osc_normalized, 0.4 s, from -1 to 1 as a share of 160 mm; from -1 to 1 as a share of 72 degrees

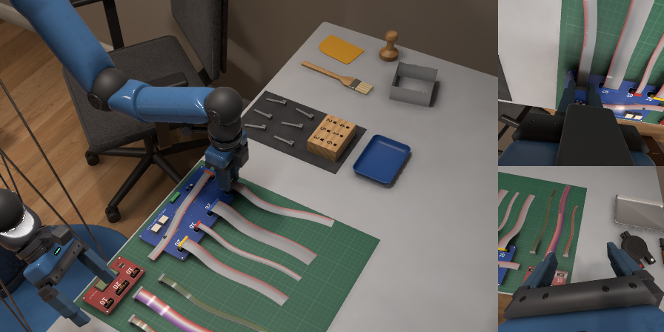R 534 -223 938, 71 -1 -71, 19 -96 20, 94. L 578 186 850, -3 0 -100, -7 -100 0, 24. Camera 1088 -629 1946, -33 59 -74, 89 45 -4

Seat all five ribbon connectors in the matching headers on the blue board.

[0.000, 0.000, 0.000, 0.000, 0.000, 0.000, -1.00, -0.001, 0.006, -0.015, -0.005, -0.008, 0.000, 1.00]
